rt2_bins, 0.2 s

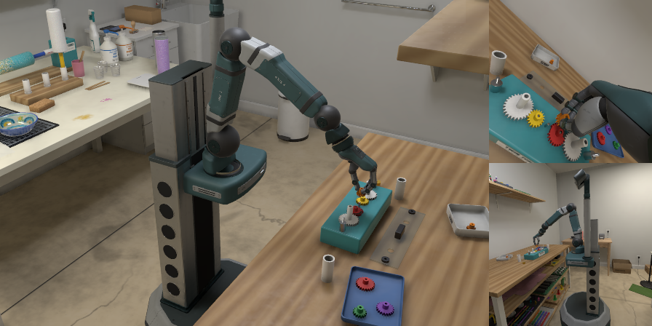R 548 -14 135, 4 1 -100, 100 -8 4, 5, tips 16 35 124, 24 56 125, 7 55 125. Base. Camera 862 -1313 925, -42 77 -48, 88 48 0

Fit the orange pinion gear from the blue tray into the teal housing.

0 125 133 114 128 128 130 255 128 128 128 128 128 128 128 128 128 128 128 128
